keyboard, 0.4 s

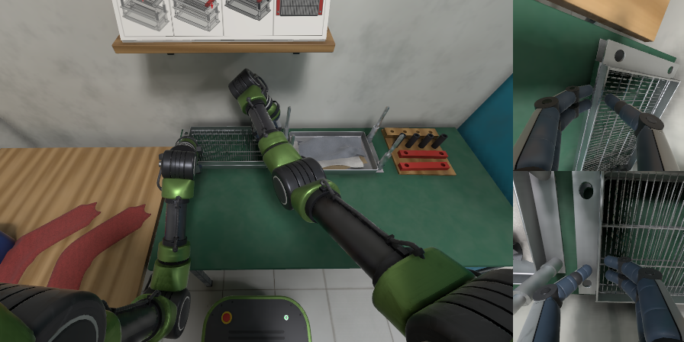R 36 633 602, 0 100 0, -99 0 -14, 18, tips 0 -18 146, 12 17 147, -12 17 147. L -212 636 482, -5 93 37, -14 -37 92, 16, tips 0 17 145, 12 -16 146, -12 -16 146. Base. Head 0 55. Camera 1474, 0 82 57, 100 0 0

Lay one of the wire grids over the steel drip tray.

R> x14 thumb 0 5 0 index 0 -5 0 middle 0 -5 0 L> x12 thumb 0 -4 0 index 0 3 0 middle 0 3 0
